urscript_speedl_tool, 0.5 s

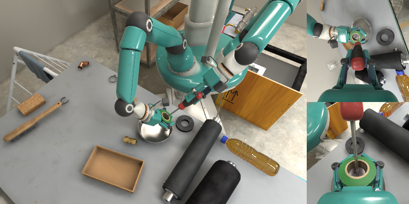R 76 742 425, 75 64 12, 18 -2 -98, 48. L 145 611 444, -64 73 -23, 70 68 20, 28. Camera 814, 0 82 57, 100 0 0

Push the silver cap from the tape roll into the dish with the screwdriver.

speedl(in_tool([0.000, -0.001, 0.000, 0.00, 0.00, 0.00]), a=5) # right
rq_move(169) # right
speedl(in_tool([0.000, 0.000, 0.014, 0.00, 0.00, 0.00]), a=5) # left
rq_move(254) # left
